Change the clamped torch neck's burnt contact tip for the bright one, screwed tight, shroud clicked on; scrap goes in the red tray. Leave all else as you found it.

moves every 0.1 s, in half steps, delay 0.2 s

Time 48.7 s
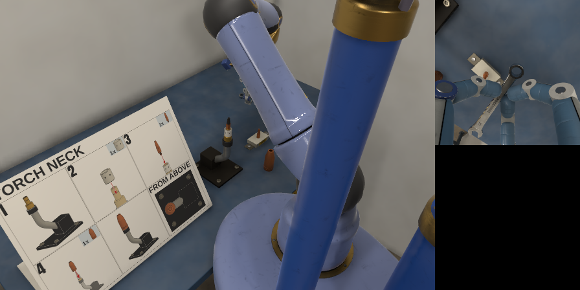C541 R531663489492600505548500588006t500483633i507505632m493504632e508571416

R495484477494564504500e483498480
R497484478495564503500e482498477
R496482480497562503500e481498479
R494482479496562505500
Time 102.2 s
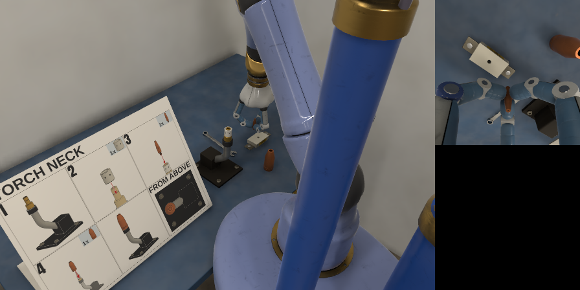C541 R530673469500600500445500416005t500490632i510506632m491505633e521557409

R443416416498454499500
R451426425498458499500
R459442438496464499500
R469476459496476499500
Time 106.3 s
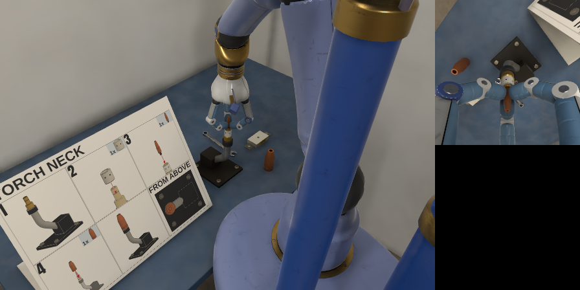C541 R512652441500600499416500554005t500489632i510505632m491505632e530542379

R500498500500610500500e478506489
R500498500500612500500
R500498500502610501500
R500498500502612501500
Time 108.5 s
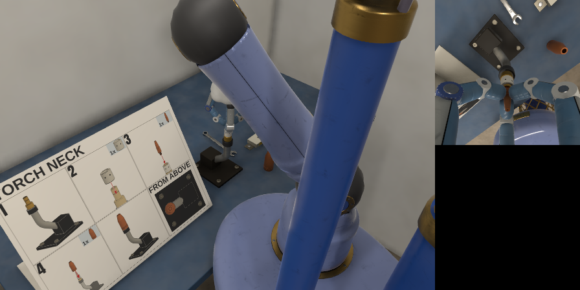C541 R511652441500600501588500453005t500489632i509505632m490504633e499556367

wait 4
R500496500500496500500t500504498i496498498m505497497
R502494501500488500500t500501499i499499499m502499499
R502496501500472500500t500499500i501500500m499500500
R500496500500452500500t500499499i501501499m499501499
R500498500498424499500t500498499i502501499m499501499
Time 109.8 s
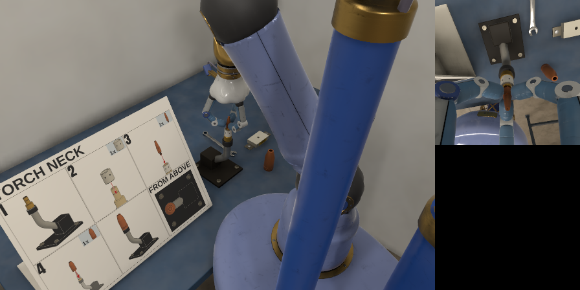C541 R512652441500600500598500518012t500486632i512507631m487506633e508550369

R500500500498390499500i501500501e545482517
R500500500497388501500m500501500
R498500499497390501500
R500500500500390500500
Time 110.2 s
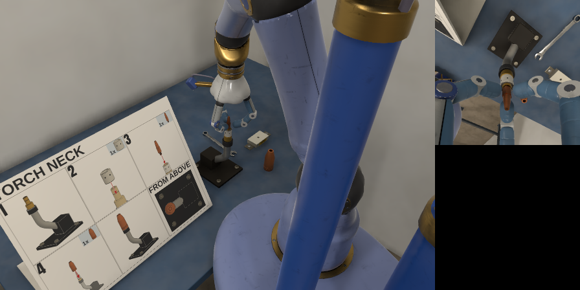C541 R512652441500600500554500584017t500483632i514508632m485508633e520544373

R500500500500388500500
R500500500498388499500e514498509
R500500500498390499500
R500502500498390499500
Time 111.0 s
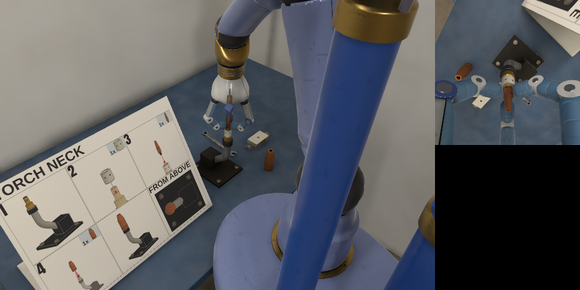C541 R512652441500600500412500548017t500483632i514508632m486508633e531542378

R502500501500388500500e503500503
R500502500499388502500
R499502497498390499500
R500500500498390499500
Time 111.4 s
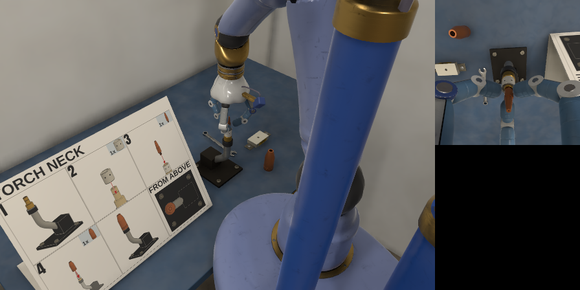C541 R512652441500600500405500468017t500483632i514508632m486508633e533541379

R500500500500390500500
R500500500500390500500
R500500500500398500500
R500500500500436500500
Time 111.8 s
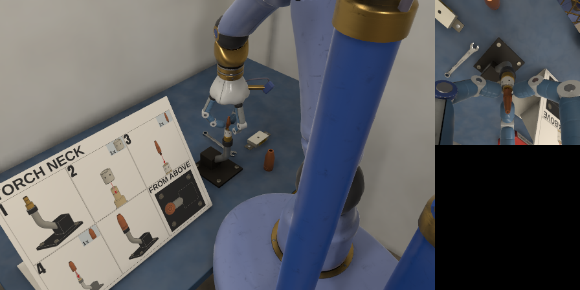C541 R512653441500600500459500409017t500483632i514508632m486508633e534541380

R500500500500476500500
hold
hold
R501500498500506500500t500503500i498499500m503499500
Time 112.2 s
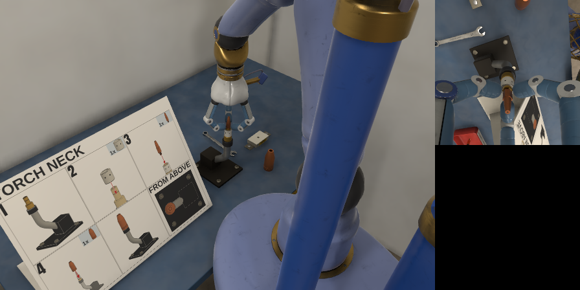C541 R512652441501600500497500400017t500483632i514508632m486508633e535541381

R501500498500512500500t500505500i496498500m504498500
R500498500500528500500i496498500m505497500
R499498502500548500500t500504500i496498500m504497500
R500500500500576500500t500499500i496498500m505497500
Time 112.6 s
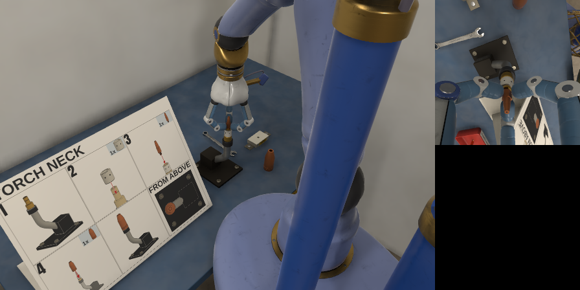C541 R512653441501600500490500400011t500487632i512507633m488507633e535541381

R502500501500598500500t500500499i498499499m502499499e489502496
R502500501500608500500t500502498i496498497m504497496
R500500500502612501500t500505497i494497495m507496494
R502500501502612501500t500505497i493497495m507496494
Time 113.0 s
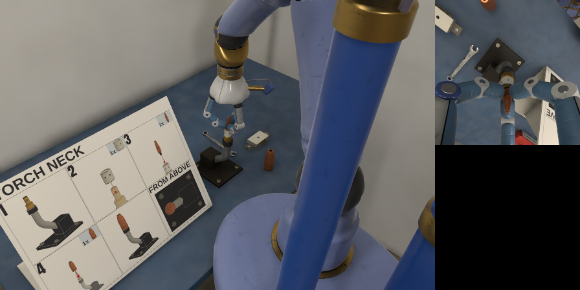C541 R512652441500600499436500423008t500487632i510505633m490506634e534541380

R502500501502610501500
R502498501500612500500
R502498501500610500500e483502493
R500498500500610500500i494496495
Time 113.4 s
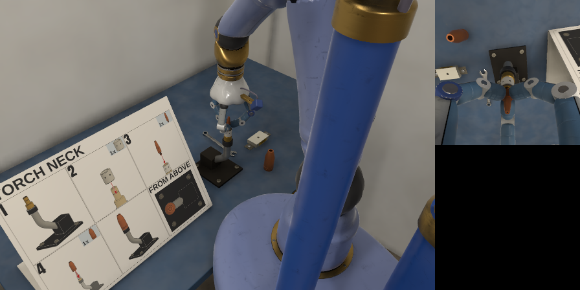C541 R512653441500600500400500495006t500489631i509506632m491506632e533541380

R500498500502612501500
R502498501502612501500
R502498501502612501500
R502498501502610501500e480504489
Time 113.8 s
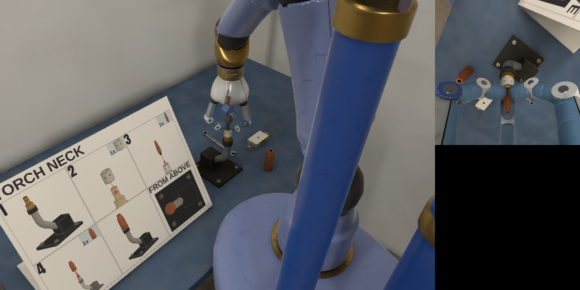C541 R512653441500600500428500570006t500489631i510505632m491506632e530542378

R502498501502610501500
R500498500500610500500
R502498501500610500500
R500498500502612501500
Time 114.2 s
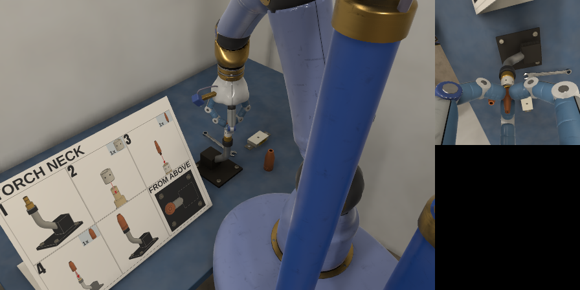C541 R512653441500600500502500600006t500489631i510505632m491506632e526543376

R500498500502610501500e462512481
R500498500502610501500
R500498500502610501500
R502498501502610501500e444526480
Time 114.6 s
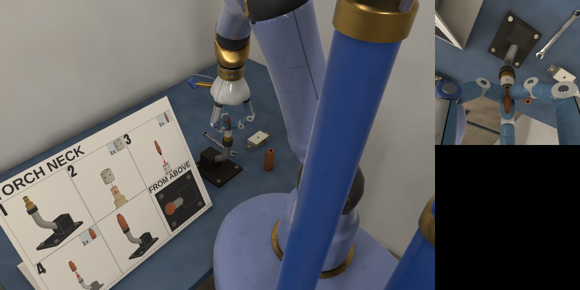C541 R512653441500600500575500566006t500489632i510505632m491505632e519545374

R502498501502610501500
R500498500501612498500m506498496
R500498500500602500500
R500498500502566501500
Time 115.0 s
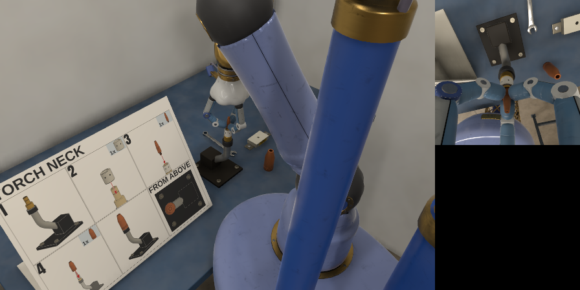C541 R512653441500600501600500490006t500488632i509505632m491505632e507550370

hold
hold
hold
hold
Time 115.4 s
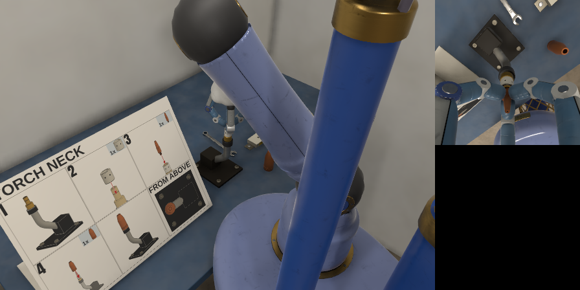C541 R512653441500600501588500453006t500489632i509505632m491506632e500555367

hold
R502496501
hold
Rt500504497i494498496
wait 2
R501496498500496500500t500502498i497499498m503498498
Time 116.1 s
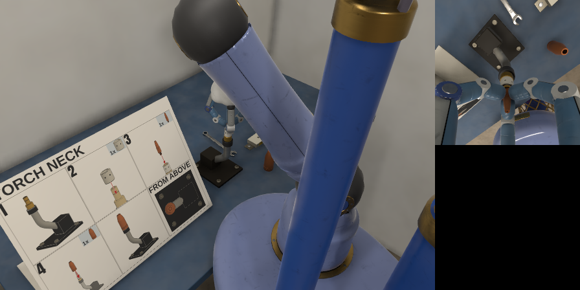C541 R512653441500600501588500453006t500489632i509505632m491506632e500555368

R501496498498490499500t500499500i500499500m501500500
R502496501498472499500i501500500m499501500
R500498500500452500500t500499500i501501500m498501500
R500500500500424500500t500498499i502501499m498501499
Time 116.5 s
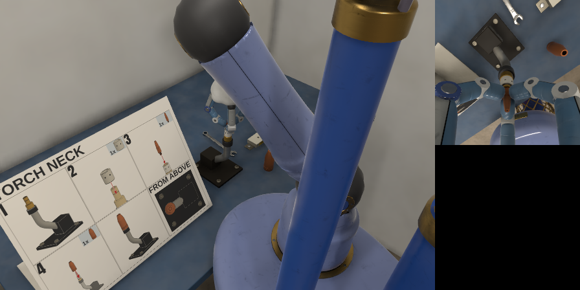C541 R512653441501600500591499459007t500487632i510505632m491506633e500555368

R500500500498402499500t500497500i503502500m498501500
R502498501498392499500i503501500
R500498500500390500500t500499500i502501500m498502500
R500500500500390500500i501501500m498501500e551478517
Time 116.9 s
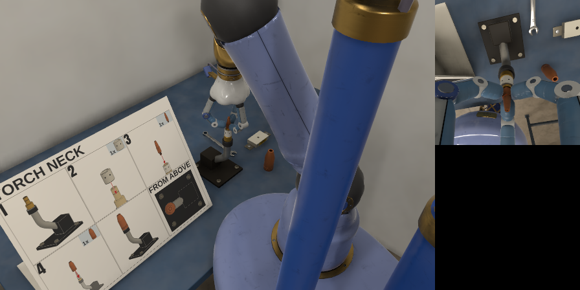C541 R512653441500600500598500518012t500485632i512507632m488507633e509550370

R500500500498390499500t500500501
R500500500498390499500t500499501
R500498500497390501500
R500498500498390499500
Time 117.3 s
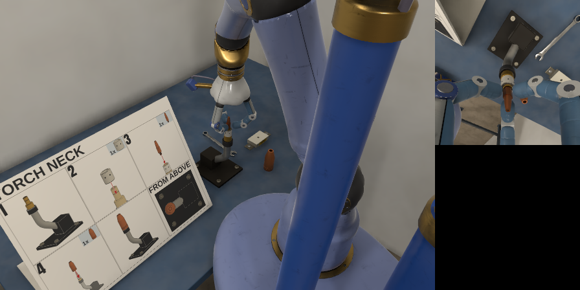C541 R512653441500600501554500584015t500484632i514508632m486508633e520544373

R500500500498390499500e520496511
R500500500498388499500
R500500500498390499500
R500500500498392499500
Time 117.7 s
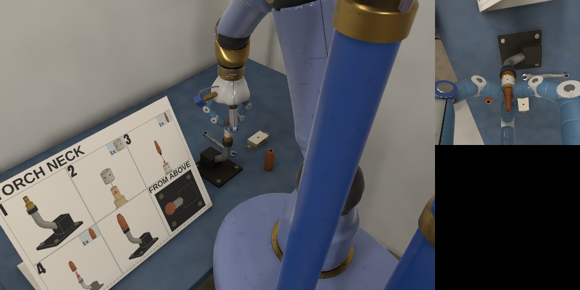C541 R512653441500600500475500597016t500483633i514508632m486508633e527542377

R500500500498390499500
R500500500498388499500
R500500500500388500500e505500504
R500500500499390502500
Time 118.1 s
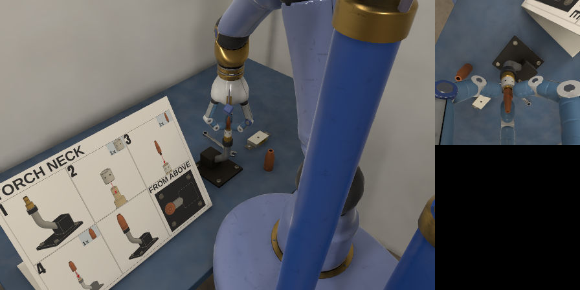C541 R512652441500600500412500548016t500483633i514508632m486508633e531542379

R500500500498390499500
R502500501498390499500
R500500500498390499500
R500500500500390500500
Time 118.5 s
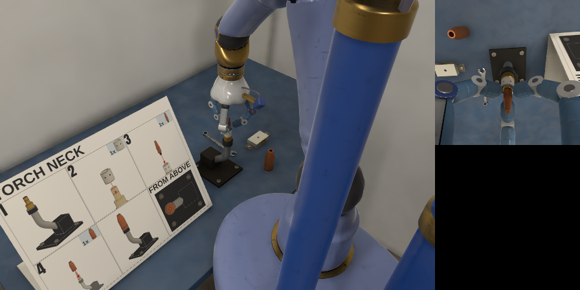C541 R512653441500600500405500468016t500483633i514508632m486508633e533541380

R500498500500390500500
R500498500500388500500
R500500500498398499500
R500500500498436499500
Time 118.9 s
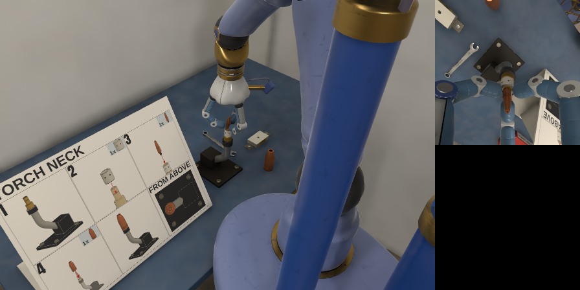C541 R512652441500600500459500409016t500483633i514508632m486508633e535541381

R500500500500476500500
hold
hold
hold
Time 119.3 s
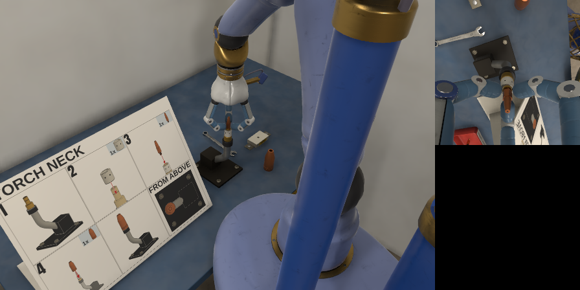C541 R512652441501600500497500400016t500483633i514508632m486508633e536541381

hold
R500500500
R498502499
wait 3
R500500500500504500500t500505500i496498500m504497500
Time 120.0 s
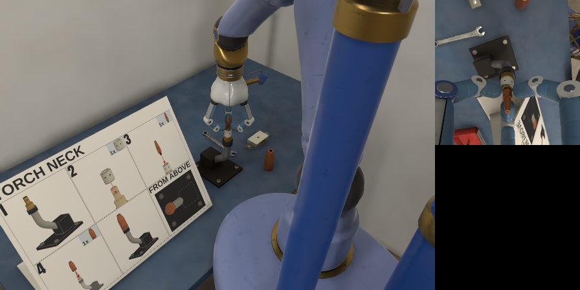C541 R512653441501600500496500400016t500483633i514508632m486508633e535541381

R500500500500512500500
R500500500500528500500t500505500i496498500m504497500
R502498501500548500500i496498500m505497500e491500495
R500498500500576500500t500501499i499499499m502499499
R500500500502598501500t500503498i496498497m505498496
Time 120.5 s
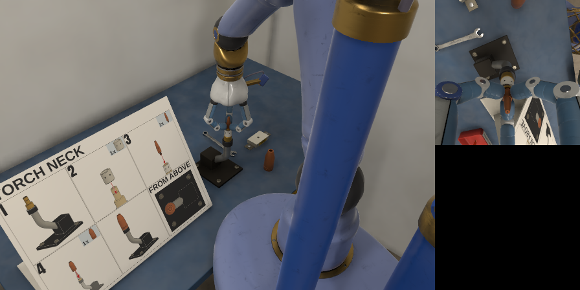C541 R512653441501600500486500401009t500488633i511506633m489506633e535541381

R502500501502608501500t500505496i494496495m507496494
R501500498500610500500t500505496i493496495m507496494
R500498500500612500500
R502498501502610501500
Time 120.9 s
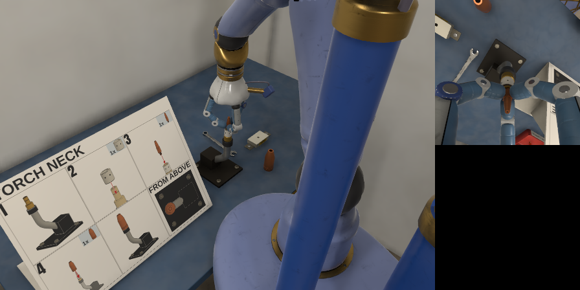C541 R512653441500600500429500430007t500488633i510506632m490506633e534541380

R500498500502610501500
R500498500500612500500e486502491
R500498500500612500500
R500498500502612501500
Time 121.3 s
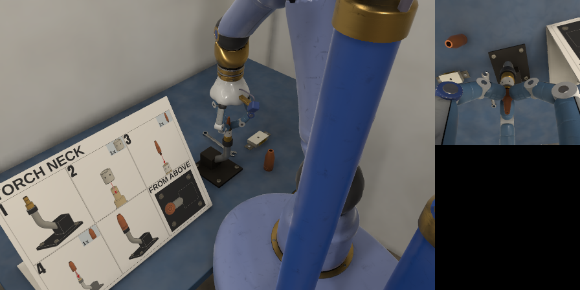C541 R512653441500600500400500505006t500489632i509506632m490505632e532542380

R503498499502610501500
R501496498502610501500e482502490
R500496500500612500500
R500498500500612500500
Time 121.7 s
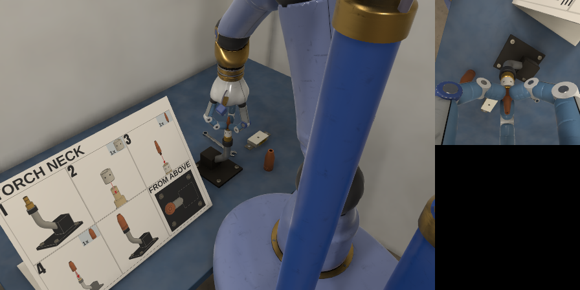C541 R512653441499600500436500577006t500489632i509506632m490505632e529542378

R502498501502612501500
R501496498502612501500
R501496498502610501500e468510483
R500498500502608501500
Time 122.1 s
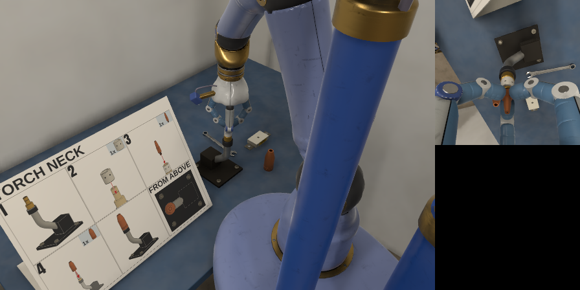C541 R512653441499600500513500599006t500489632i509506632m491505632e524543376

R500498500503610499500
R500498500502612501500
R500498500502612501500
R502496501500612500500e439534480
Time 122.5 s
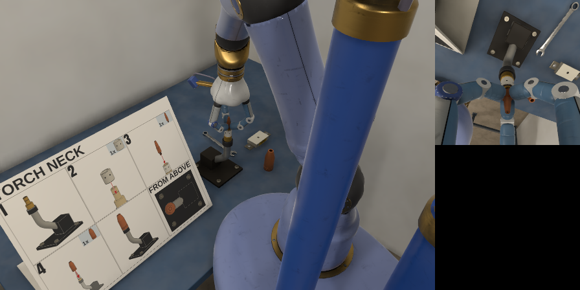C541 R512653441500600501581500559006t500489632i510506632m491505632e516546373

R500498500500610500500
R500498500502602501500
R500498500502566501500
hold
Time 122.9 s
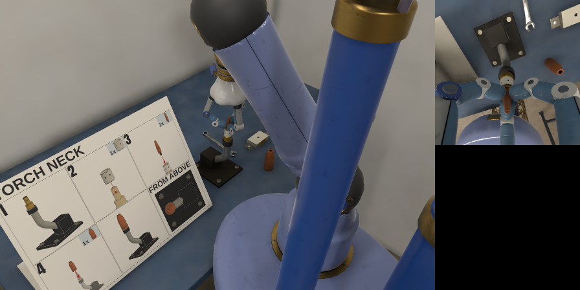C541 R512653441500600500596500471006t500489632i509506632m491505632e501554368

hold
hold
hold
hold
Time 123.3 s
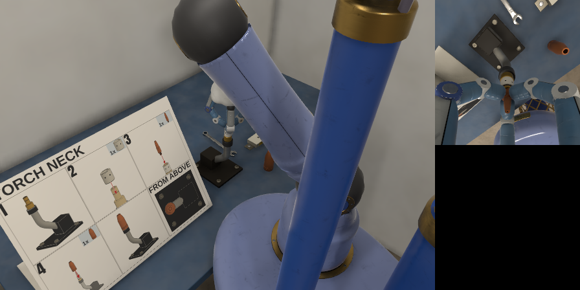C541 R511653441500600501588500453006t500489632i509506632m491505632e500556368

R502496501
hold
Rt500504498i494495495
hold
R500496500
Rt500503498i496497496m504497497
R500496500500496500500t500501499i498499499m502499499
R500496500500490500500t500499500i500501500m499500500
R500498500500472500500t500499500i501501500m499501500
R500498500498452499500t500498499i502501499m499501499
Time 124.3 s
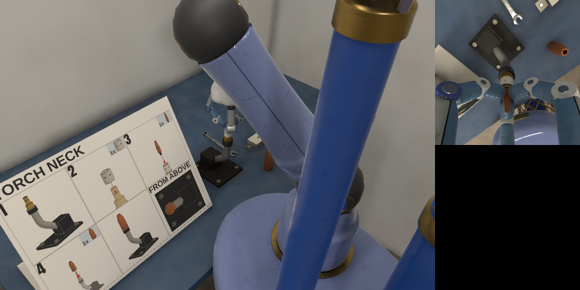C541 R512653441500600501589500455007t500488633i510505632m490505633e500555368

R502498501498424499500t500497499i502501499m498501499
R500500500498402499500t500497500i503501500m497502500
R500500500500392500500
R500498500500388500500i502501500
